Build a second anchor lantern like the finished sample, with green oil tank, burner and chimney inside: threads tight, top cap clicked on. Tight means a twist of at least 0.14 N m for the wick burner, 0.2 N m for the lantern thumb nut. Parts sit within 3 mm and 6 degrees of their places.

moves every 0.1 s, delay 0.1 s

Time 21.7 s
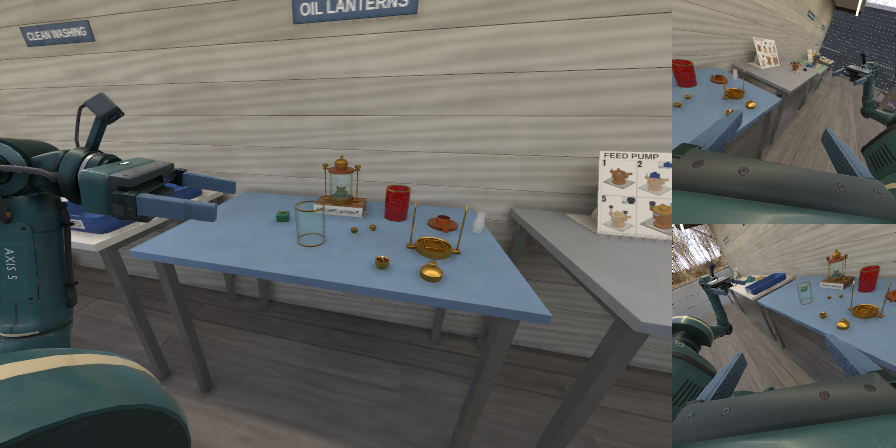C524 R581526277431531566571507570110e627569197 L463523324596522518519497402110e401584296 E531524

hold
R500498500 L500498500
R500492500e500492500 L500492500e500492500
R500485500e500484499 L500484500e500484500
R500478500e500478500 L500478500e500478500
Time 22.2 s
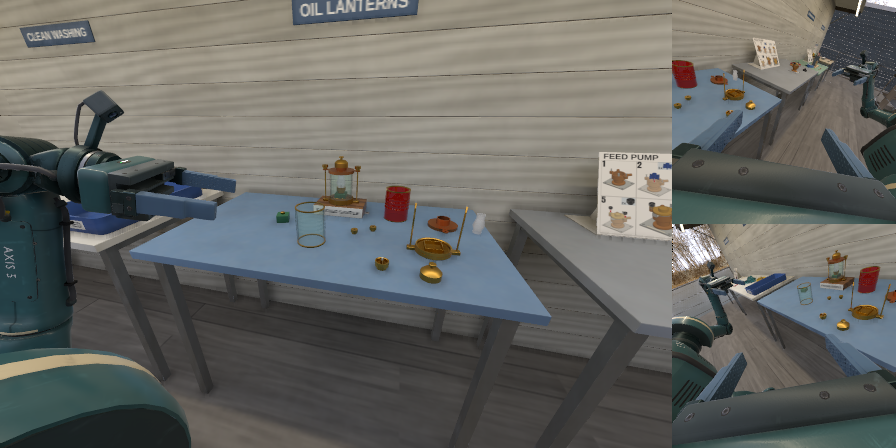C524 R581525277431531566571507570110e627570198 L463523324596522518519497402110e401584296 E531524

R500473500e501475503 L500474500e498474502
R500475500e501477503 L500475500e498475501
R500479500e500479500 L500479500e500479500
R500480500e500479499 L500479500e501480500
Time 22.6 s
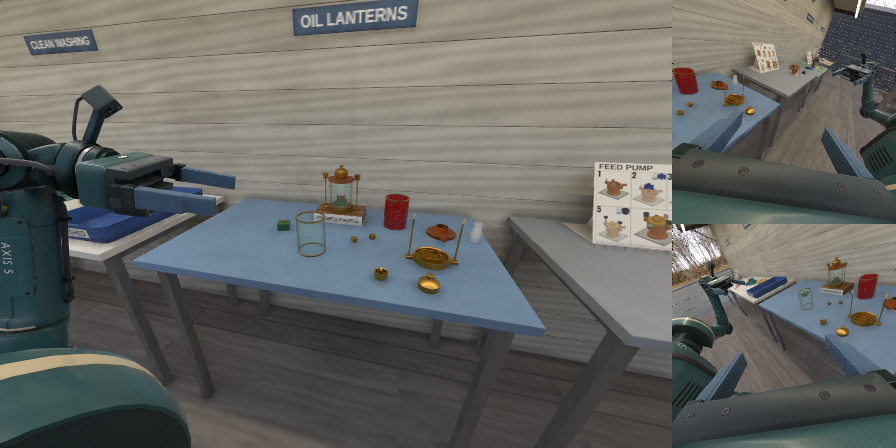C524 R581524277431531566571507570110e627569198 L463521324596522518519497402110e401583297 E531524

R500478500e500478500 L500478500e500479500
R500479500e500479500 L500479500e500479500
R500480500e500480500 L500480500e500480500
R500480500e500480500 L500480500e500480500
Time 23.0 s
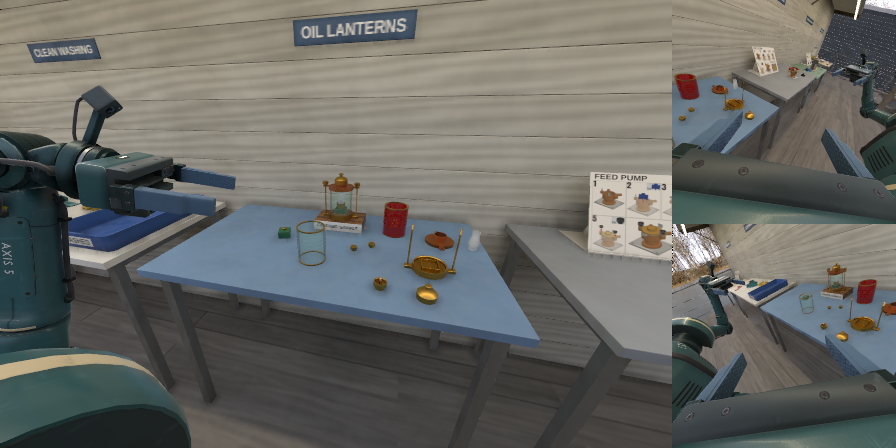C524 R581524277431531566571507570110e627569198 L463521324596522518519497402110e401583297 E531524

R500483500e499482498 L500483500e502483498
R500490500e498488496 L500490500e503490497
hold
hold
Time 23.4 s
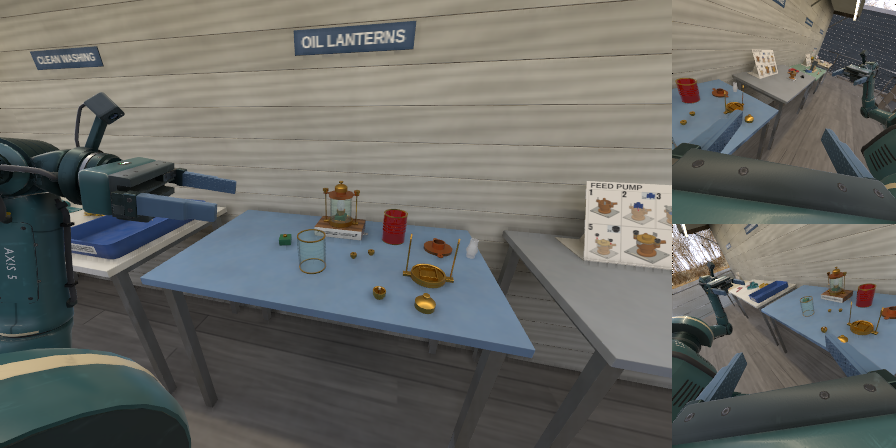C524 R581526277431531566571507570110e627569198 L463523324596522518519497402110e401584296 E531524

hold
hold
hold
B502500501
B509499504
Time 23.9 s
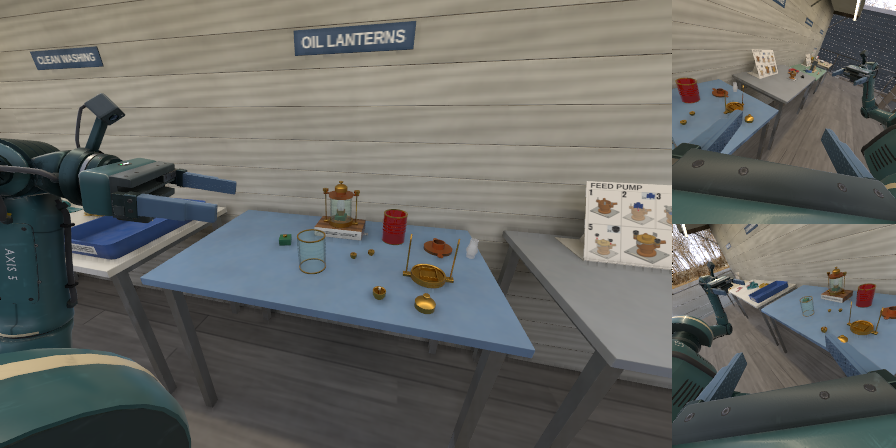C524 R581526277431531566571507570110e627569197 L463523324596522518519497402110e402584296 E531524

B519497508
B530495512
B539494516
B547493520
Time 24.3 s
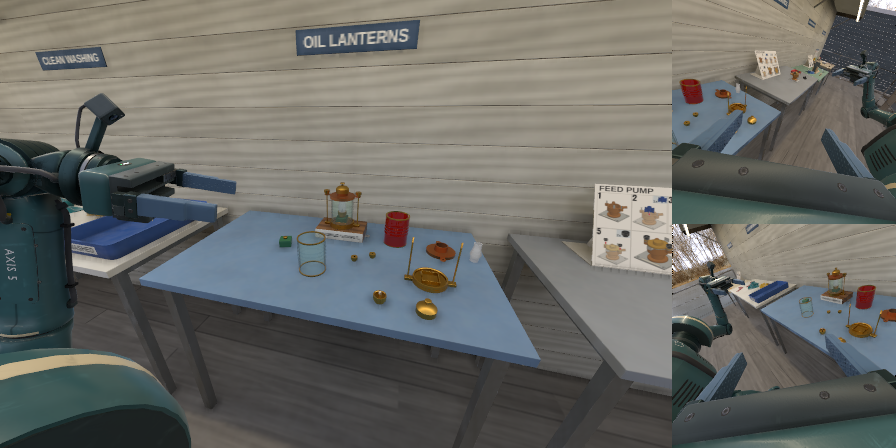C524 R581526277432531566571507570110e627569198 L463523324596522518519498402110e402584296 E531524

B555492523
B561492525
B565491526
B567491528
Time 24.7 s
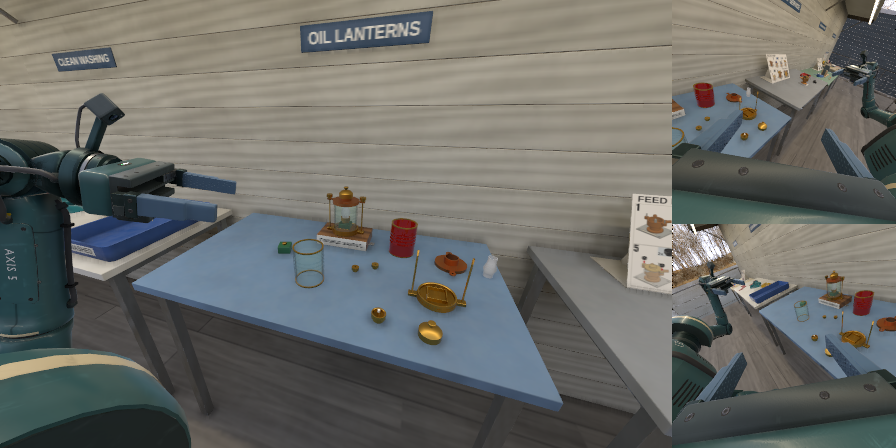C524 R581526277432531566571507570110e627569198 L463523324596522518519498402110e402584296 E531524

B569491529
B569491529
B568491528
B564491527
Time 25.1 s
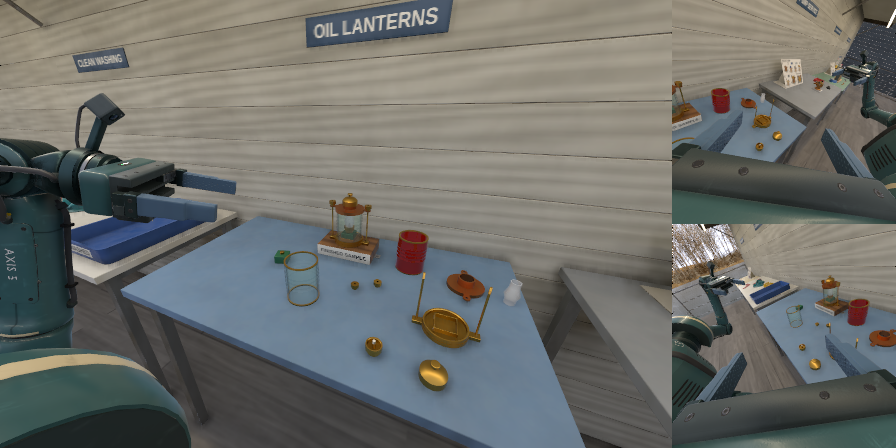C524 R581526277431531566571507570110e627569197 L463523324596522518519497402110e401584296 E531524

B559492525
B553493522
B546494519
B537494515
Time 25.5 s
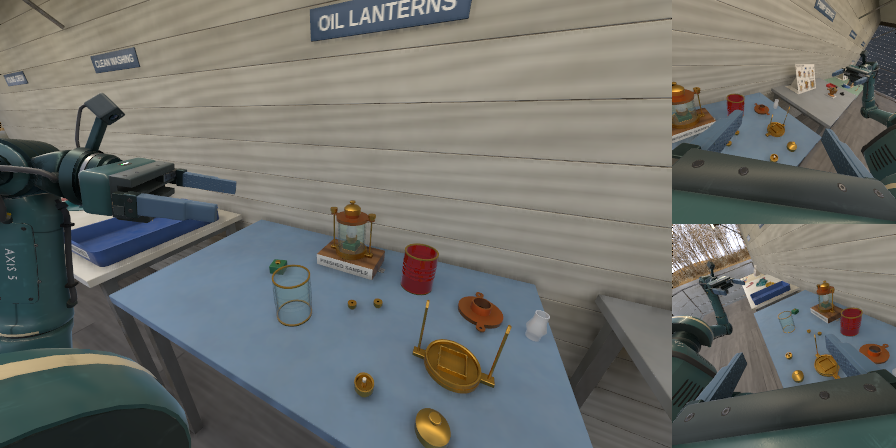C524 R581526277431531566571507570110e626569197 L463523324596522518519497402110e401584296 E531524

B528496512
B518497508
hold
hold
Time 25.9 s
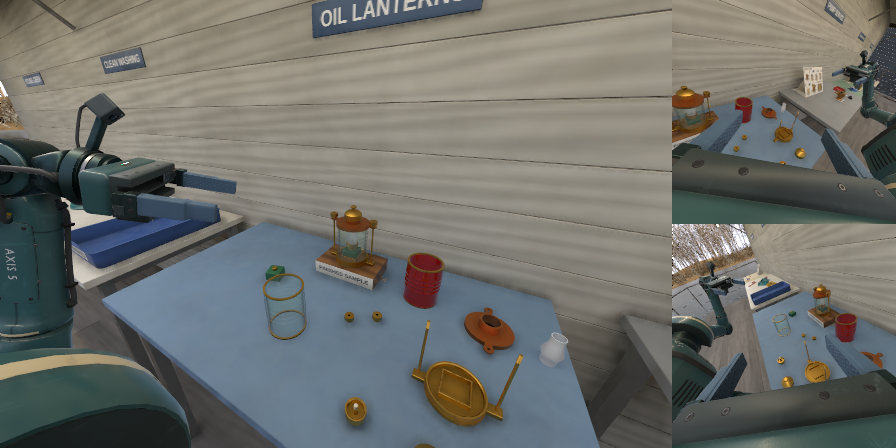C525 R581526277431531566571507570110e626569197 L463523324596522518519497402110e401584296 E531524

hold
hold
hold
hold
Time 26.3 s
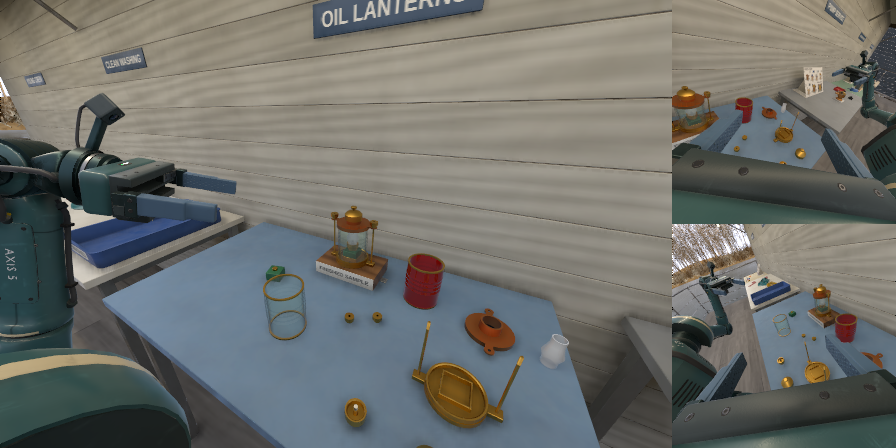C524 R581526277431531566571507570110e627569197 L463523324596522518519497402110e402584296 E531524

hold
E494507
E474528
E450555
E433573
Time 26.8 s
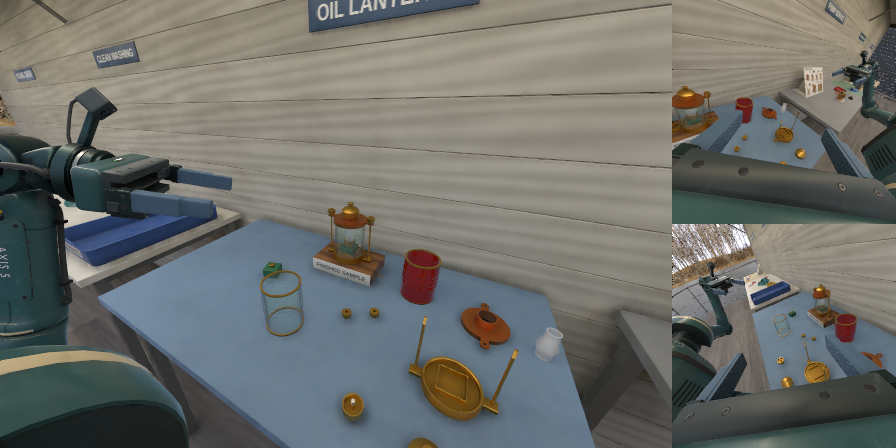C526 R580525280430531564569507572110e627568201 L461522323595522521522497402110e399583293 E529526

E435570
E456548
hold
hold
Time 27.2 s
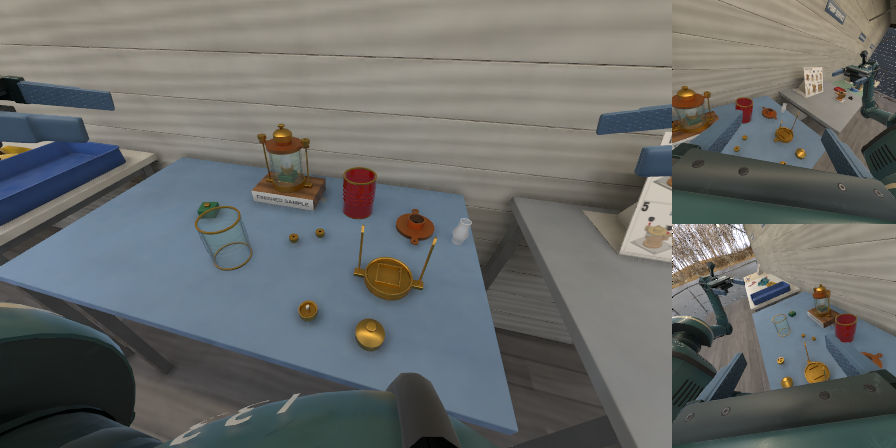C542 R562518301416531544548507587110e628561237 L436515313587522544546497411110e385575268 E514542

hold
hold
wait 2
L498504505499498501500
L495509511498496501465
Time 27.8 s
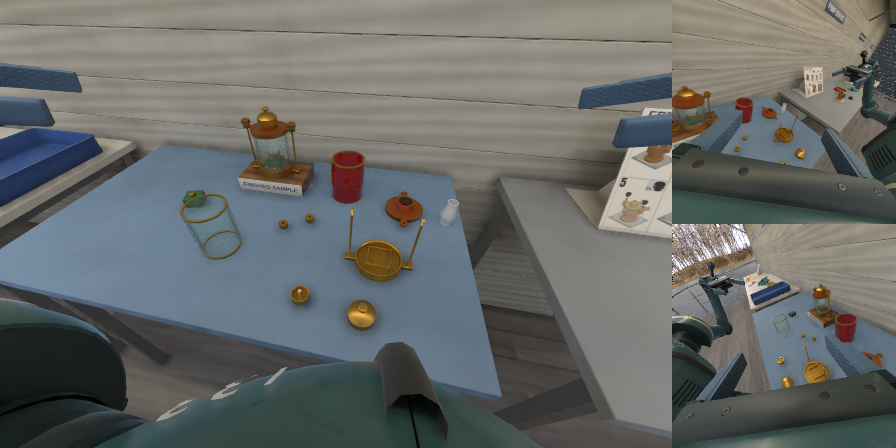C544 R560517303414531542546507589110e628560241 L434514311586522547549497413110e383574265 E513544

L490518520496493502500
L485525528495489503500
L482530534494487504500
L481532537493486504500
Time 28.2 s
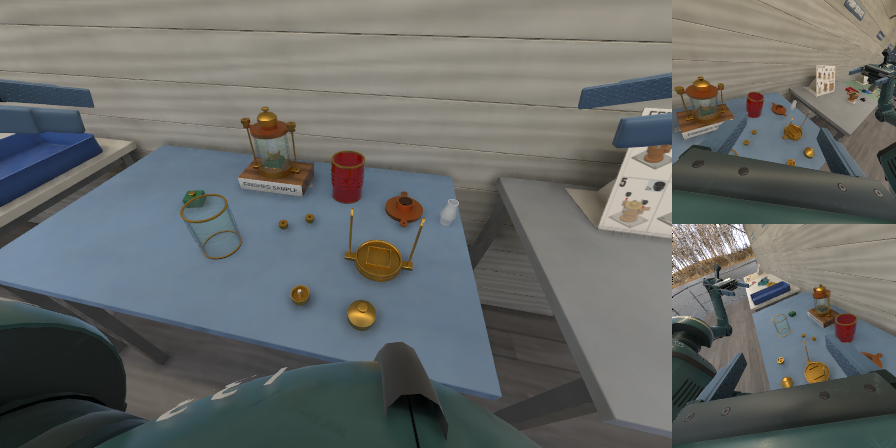C544 R560517303414531542546507589110e628560241 L430521319580527554557495418092e384577263 E513544

L481534538493486504500
L480534538493485504500
L480535537493485505500
L480536537493485505500
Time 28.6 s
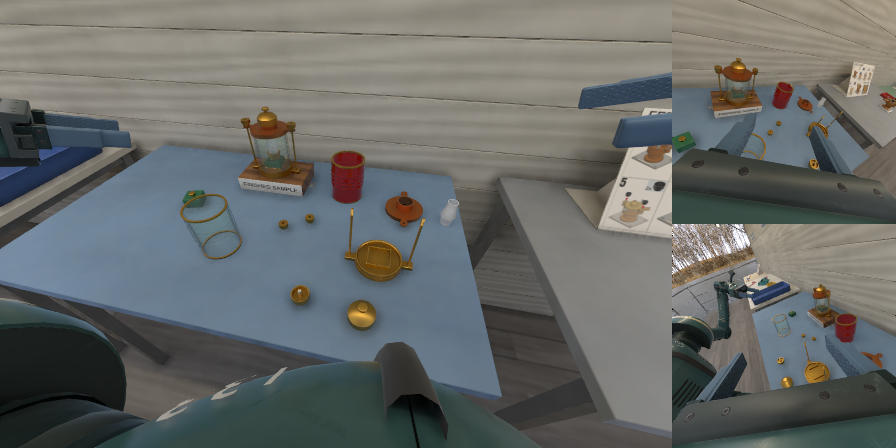C544 R560517303414531542546507589110e628560241 L421535335566537565573490432075e385579260 E513544

L479536538494486504500
L479536538494486504500
L479537538493485505500
L480537537493485505500
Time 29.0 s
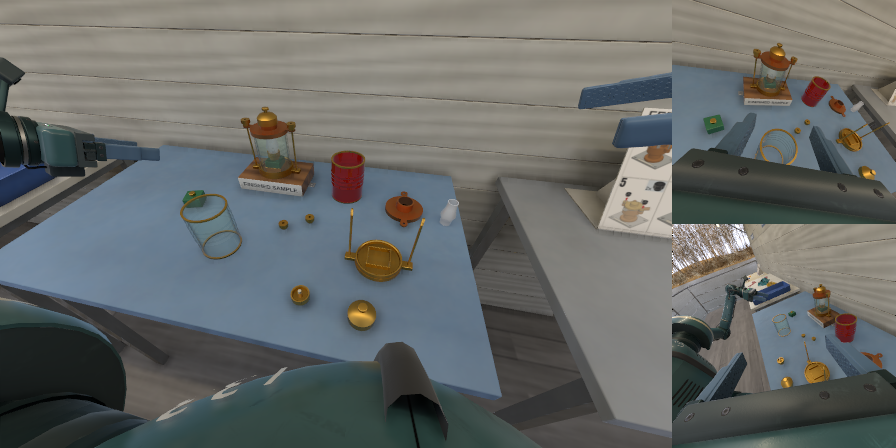C544 R560517303414531542546507589110e628560241 L413550351549548573586489449075e384578259 E513544

L480537536494486504500
L481536535494487504500
L482536534494487504500
L482536534494487504500
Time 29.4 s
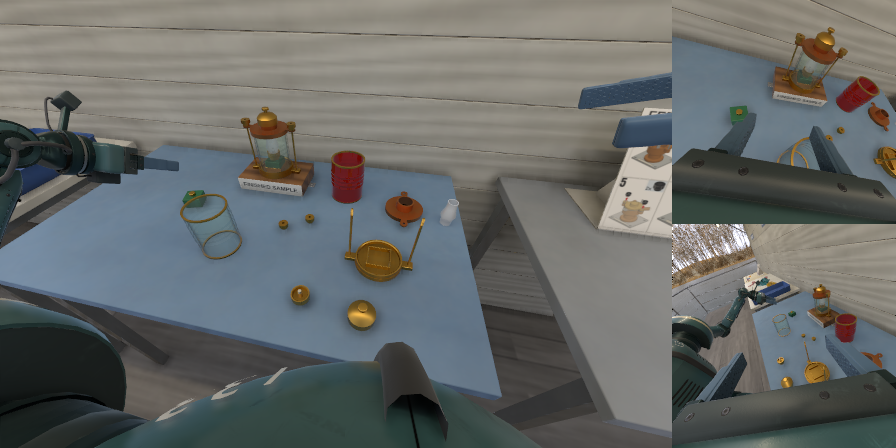C544 R560517303414531542546507589110e628560241 L404566367531558576594491469075e382574262 E513544

L482537533495487503500
L481537533495486503500
L482538533494486504500
L483537533494487504500
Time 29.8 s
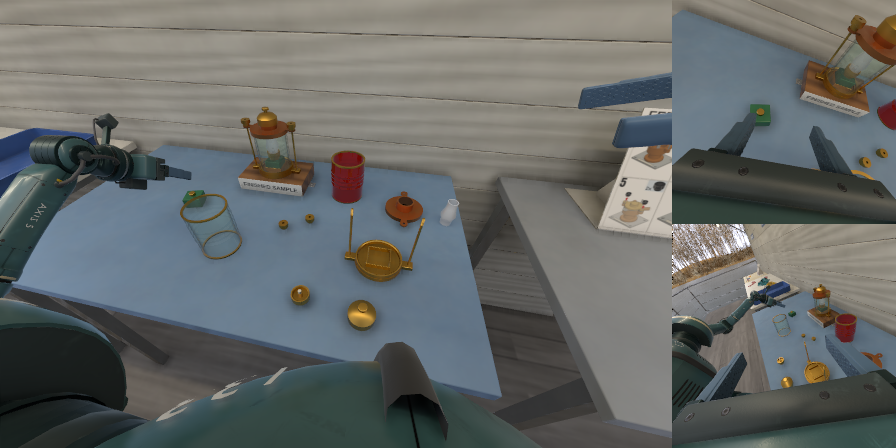C544 R560517303414531542546507589110e628560241 L396582381513566574599494488075e383572269 E513544

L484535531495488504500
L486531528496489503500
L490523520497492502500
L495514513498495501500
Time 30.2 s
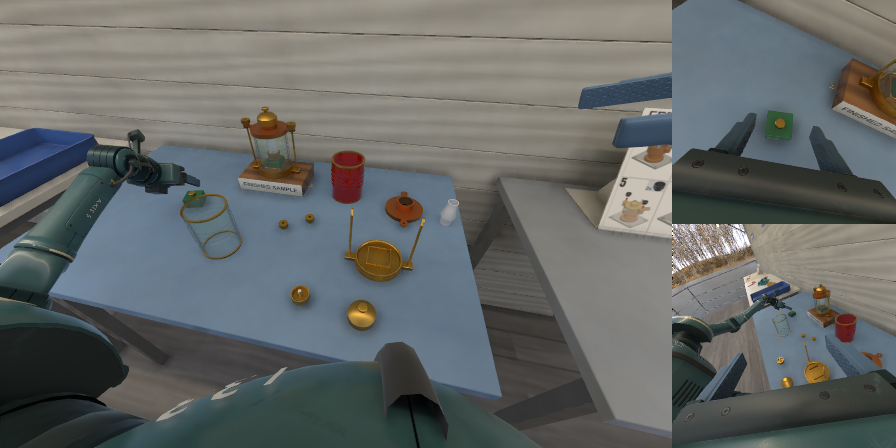C544 R560517303415531542546507589110e628560241 L389597394497572569600499505075e391574282 E513544

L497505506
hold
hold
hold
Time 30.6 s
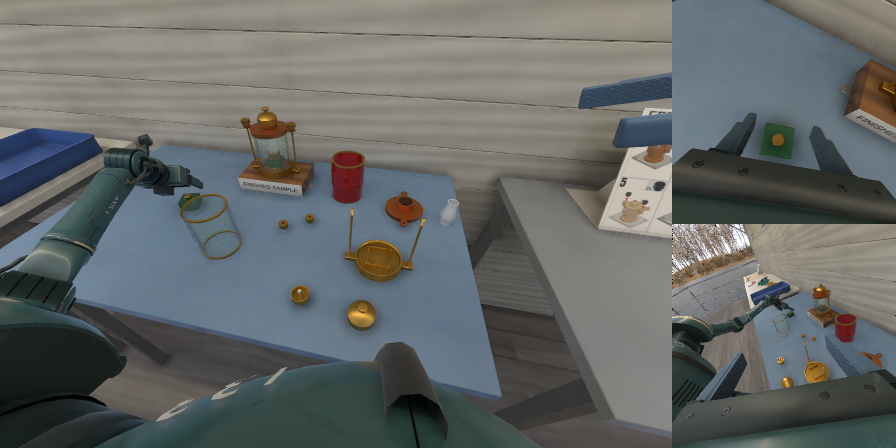C544 R560517303414531542546507589110e628560241 L388601397494573568600500510075e394574285 E513544

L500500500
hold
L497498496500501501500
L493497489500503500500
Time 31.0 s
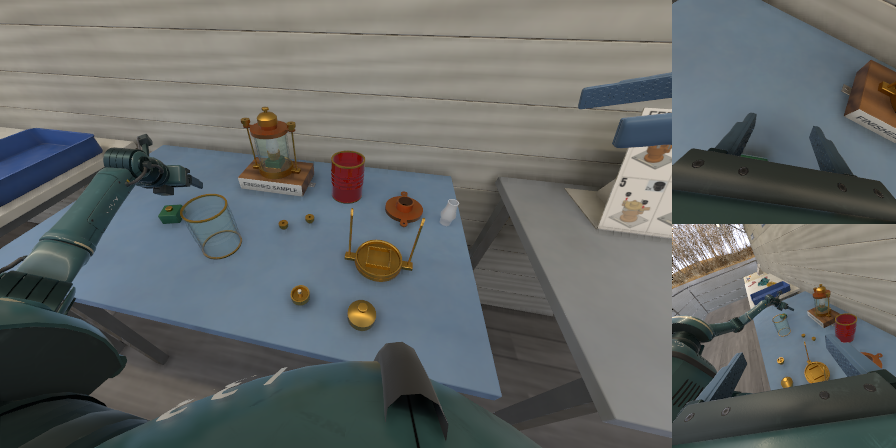C544 R560517303414531542546507589110e628560241 L388601397493573568600500510075e394574285 E513544

L487499479500505500500e485500479
L484501472500506500500
L487502475500505500500
L492502482500504500500
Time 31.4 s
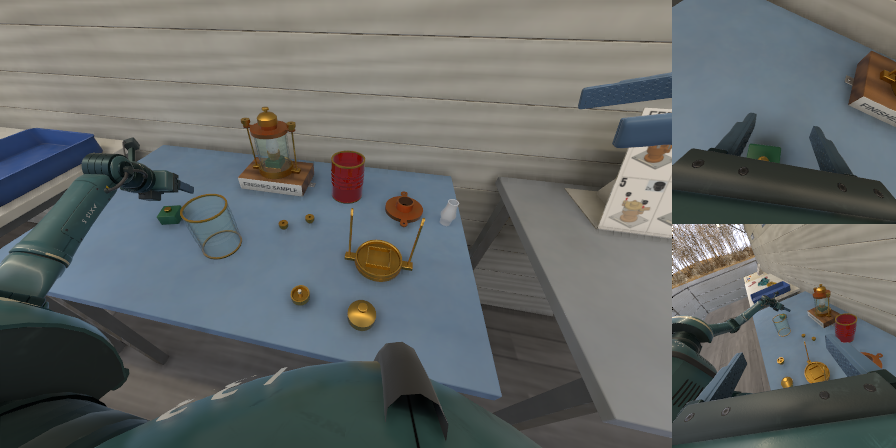C544 R560517303414531542546507589110e628560241 L383600389497573568600500504075e388573277 E513544

L496502491
hold
hold
hold
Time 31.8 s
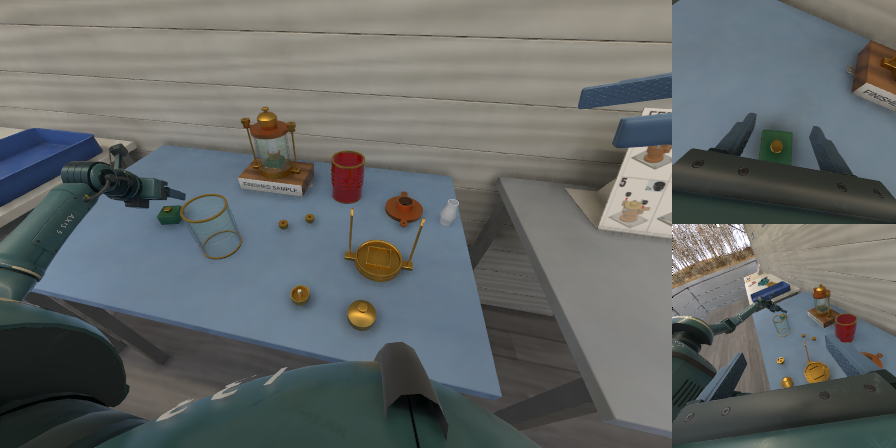C544 R560517303414531542546507589110e628560241 L381601384500573568600501500075e385572272 E513544

L500502496500498500500
L499504493500495500500
L498507491500493500500
L498509491500493499500
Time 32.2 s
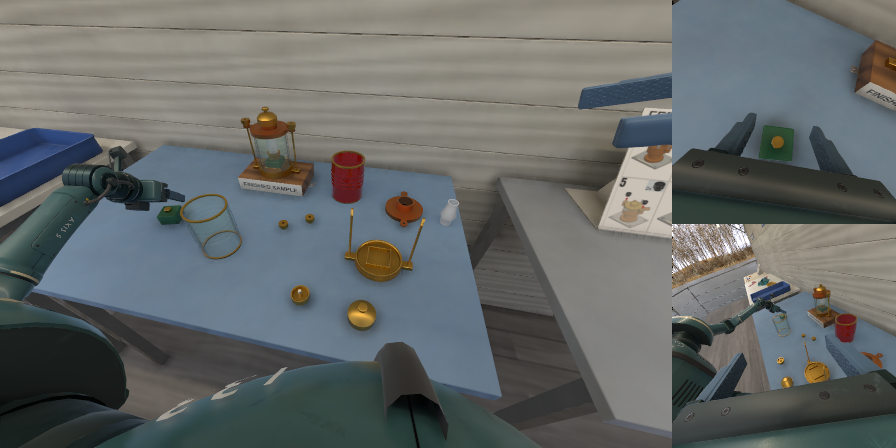C544 R560517303414531542546507589110e628560241 L380602382496573568600501505075e385573271 E513544

L499512493500495499500
L499513496500498500487
L500517498
L500519499
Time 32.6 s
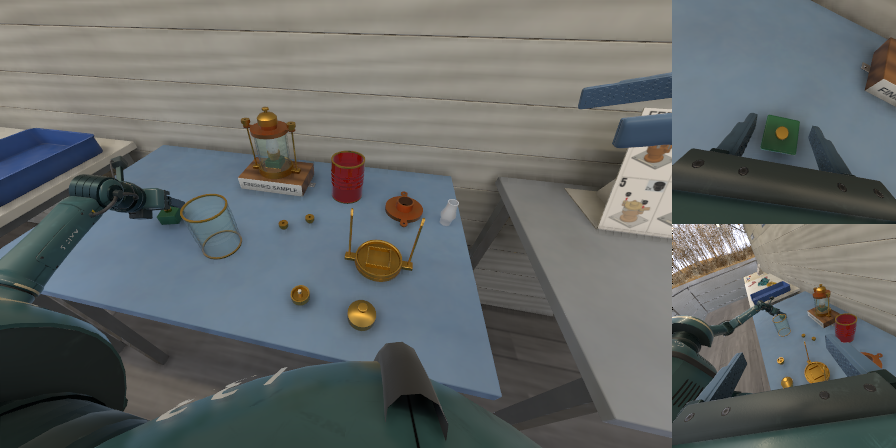C544 R560517303414531542546507589110e628560241 L380607380493573568599500510068e385575268 E513544

L500513500
L500504500
hold
L500500500500499500481
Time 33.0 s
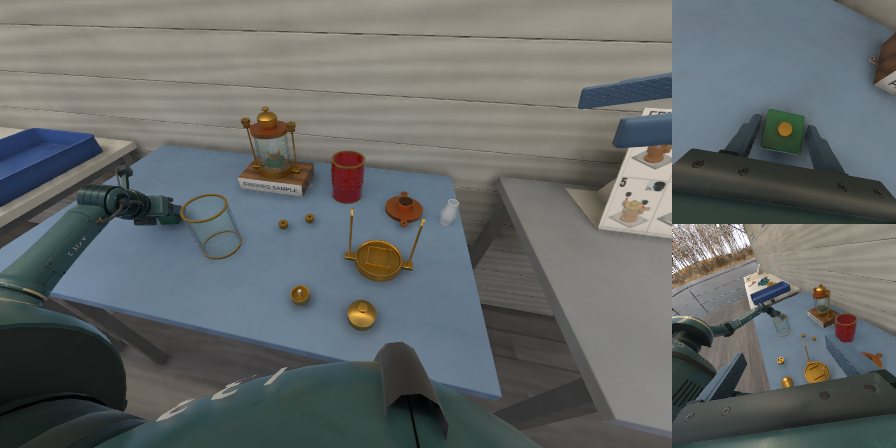C544 R560517303414531542546507589110e628560241 L380611380493573568599500510062e386577267 E513544

hold
hold
hold
hold
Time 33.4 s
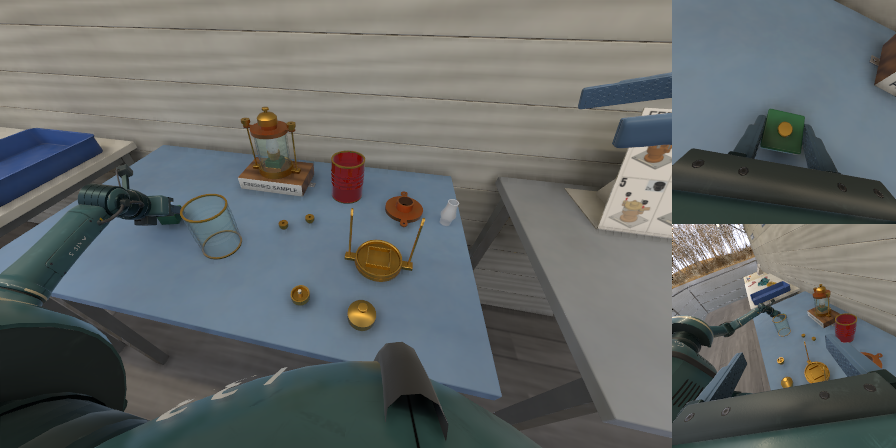C544 R560517303414531542546507589110e628560241 L380611380492573568599500511049e386577267 E513544

L500500500500500500492
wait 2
L500495500
L501489501
L504479503500501500500
L509470505
L518463508500502500500
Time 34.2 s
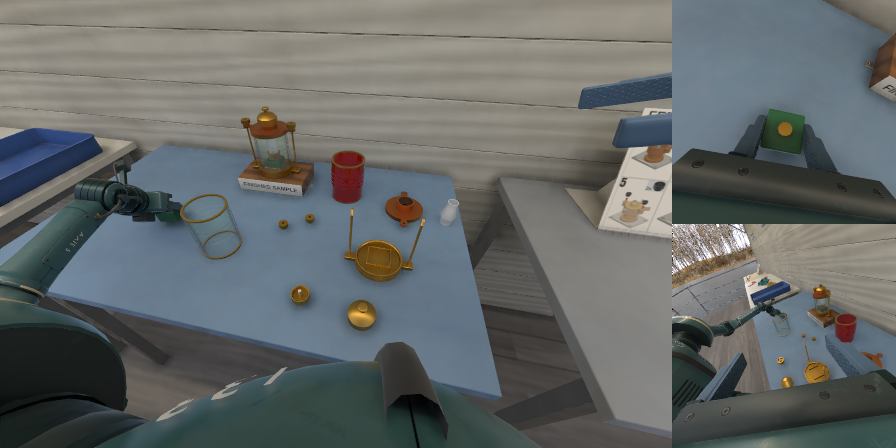C544 R560517303414531542546507589110e628560241 L381607380493573568599500511049e385575268 E513544

L527459511500502500500
L534459510500502500500
L538460507500503500500
L542463502500504500500e509498519
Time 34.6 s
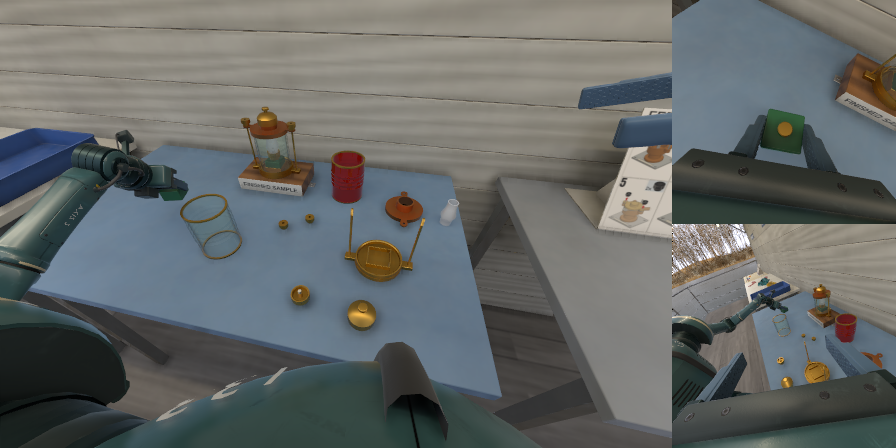C544 R560517303414531542546507589110e628560241 L391591384494573568600500508049e385571275 E513544

L545466497500503500500
L547472491500503500500
L547476485500503500500
L547481480500504499500
